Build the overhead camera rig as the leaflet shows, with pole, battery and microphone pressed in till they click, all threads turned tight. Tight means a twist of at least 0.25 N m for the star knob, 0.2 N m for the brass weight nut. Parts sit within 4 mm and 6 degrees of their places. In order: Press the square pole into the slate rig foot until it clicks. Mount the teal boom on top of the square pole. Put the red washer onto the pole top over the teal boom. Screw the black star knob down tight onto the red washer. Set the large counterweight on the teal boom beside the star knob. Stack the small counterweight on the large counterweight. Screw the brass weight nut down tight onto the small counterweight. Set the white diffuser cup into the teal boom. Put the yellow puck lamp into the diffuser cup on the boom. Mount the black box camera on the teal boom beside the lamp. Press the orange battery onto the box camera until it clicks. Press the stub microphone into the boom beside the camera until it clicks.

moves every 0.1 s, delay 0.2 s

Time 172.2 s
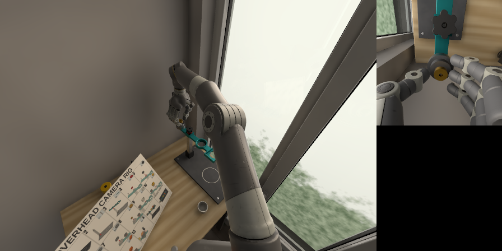C541 R493638427500600499435499424034t500470676i530528678m500528678r470527678e531568336

R500500500
hold
hold
Rt500505500i500494500m500493500r500494500
Ri500490500m500490500r500490500
Rt500505500i500495500m500495500r500495500
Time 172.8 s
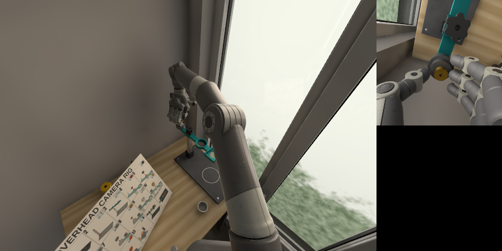C541 R493638427500600499443499418033t500471676i530527678m500527678r470527678e531569336

R500500500500502500500t500505500i500495500m500501499r500495500
R501500500500511500500t500505500i500497500m500502499r500497500
R501500500500523500500t500501500i500499500m500497499r500499500
R501499499500536500500t500506498i500498499m500492499r500497499
R501500499500545500500t500511495i500495498m500489498r500495498
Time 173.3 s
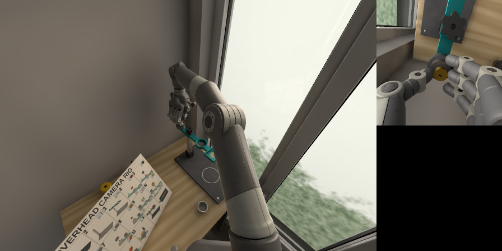C541 R493638427500600499434499425025t500478676i530519678m500526678r470519678e531568336

R501500499500548500500t500517493i500492497m500487497r500492497
R501500499500549500500m500487496
R500500498500549500500t500515494i500494498m500485495r500494498
R499500498500549500500m500483495
R499501498500549500500t500513495m500482494
